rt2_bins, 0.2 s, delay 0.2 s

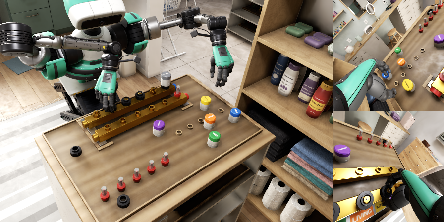R 402 -84 941, 1 0 -100, 72 -69 0, 35, tips 16 23 124, 23 73 125, 6 73 125, -10 40 65, -21 39 59. L 575 306 1023, 0 -1 -100, -94 33 0, 47, tips 15 -16 124, 24 -78 125, 6 -78 125, -10 -40 66, -21 -39 59. Base. Camera 1216 -487 1707, -57 49 -66, 60 80 6

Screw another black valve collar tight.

0 128 128 127 128 128 129 211 128 130 128 128 124 127 128 124 127 128 128 126 128 129 127 128 128 128 128 128 128 129 128 128 128 128 128 128 128 128 128 128 128 128 128 128 128 128 128 128
